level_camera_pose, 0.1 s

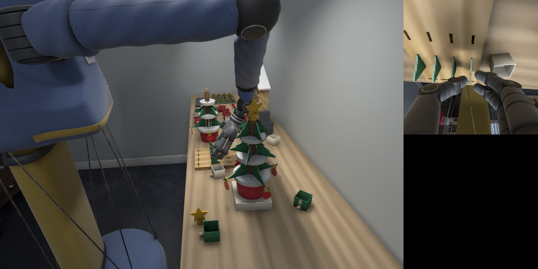R 32 533 913, -52 86 -1, 3 0 -100, 13, tips 0 -18 177, 15 17 178, -15 17 178. Base. Camera 611, -3 43 90, 100 6 0
R508633478448586499503500400013t500500500i500500500m500500500 B500500500

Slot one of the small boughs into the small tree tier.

R508639478448586499503500400014
